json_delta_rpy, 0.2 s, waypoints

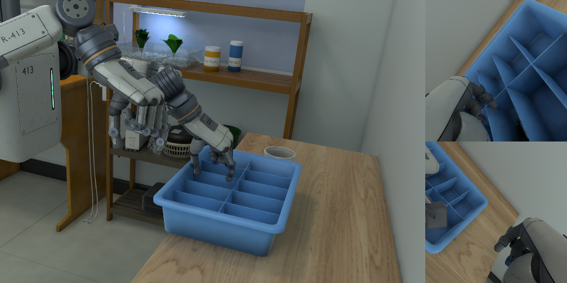R 476 -219 213, 1 -9 -100, 99 17 0, 33, tips 15 13 125, 15 80 125, 6 43 74, -10 40 66, -21 39 59. L 547 6 82, 2 22 -97, -100 -2 -2, 37, tips 15 -11 124, 15 -83 125, 7 -43 75, -9 -40 66, -22 -39 60. Camera 763 -785 460, -26 90 -35, 95 30 9

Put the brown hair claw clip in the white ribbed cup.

{"right": {"position": {"x": 0.3, "y": 0.6, "z": 0.2}, "rotation": {"roll": -0.7, "pitch": 0.1, "yaw": -0.6}, "thumb": {"thumb_x": -0.6, "thumb_y": -0.6, "thumb_z": 0.0}, "index": {"index_x": 0.0, "index_y": -0.4, "index_z": 0.0}, "middle": {"middle_x": 0.0, "middle_y": 0.0, "middle_z": 0.1}, "ring": {"ring_x": 0.0, "ring_y": 0.0, "ring_z": 0.1}, "little": {"little_x": 0.3, "little_y": 0.0, "little_z": 0.1}}, "left": {"position": {"x": 0.3, "y": 0.0, "z": -49.9}, "rotation": {"roll": 0.5, "pitch": 0.0, "yaw": 0.0}, "thumb": {"thumb_x": 0.0, "thumb_y": 0.3, "thumb_z": 0.0}, "index": {"index_x": 0.1, "index_y": 0.8, "index_z": 0.0}, "middle": {"middle_x": 0.0, "middle_y": 0.0, "middle_z": -0.8}, "ring": {"ring_x": 0.0, "ring_y": 0.0, "ring_z": -0.1}, "little": {"little_x": 0.1, "little_y": 0.0, "little_z": 0.0}}}
